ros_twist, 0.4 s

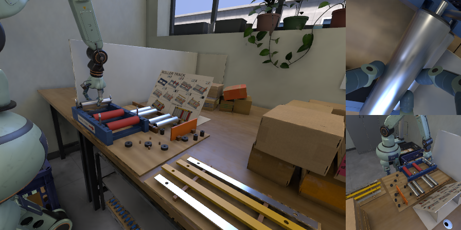R 370 299 852, -1 27 -96, 1 96 27, 36, tips 0 -34 147, 17 15 143, -17 15 143. Base. Camera 15 -581 1108, 71 62 -34, 67 -74 6

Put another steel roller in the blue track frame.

twist: {linear: {x: 0.013, y: -0.008, z: -0.026}, angular: {x: 0.01, y: 0.17, z: 0.04}}
gripper: {position: 0.021}
thumb: {thumb_x: 0.000, thumb_y: 0.000, thumb_z: 0.000}
index: {index_x: 0.000, index_y: 0.000, index_z: 0.000}
middle: {middle_x: 0.000, middle_y: 0.000, middle_z: 0.000}
cmd_vel: {linear: {x: 0.000, y: 0.000}, angular: {z: 0.000}}
